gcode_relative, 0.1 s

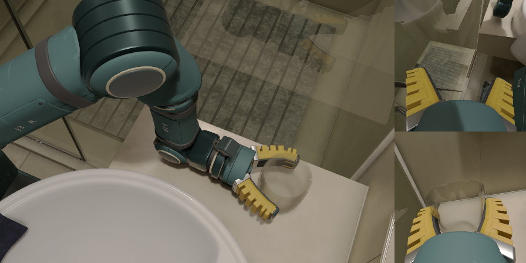R 309 -655 64, -4 -100 -1, -100 4 0, 72. L 371 -35 187, 35 -68 -65, -93 -23 -27, 87. Camera -1 -619 778, 43 17 -89, 40 -92 2

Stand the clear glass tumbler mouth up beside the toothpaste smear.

T1 G91 G1 X0.5 Y0.8 Z-0.5 A0.4 B0.1 C0.0 S82.8
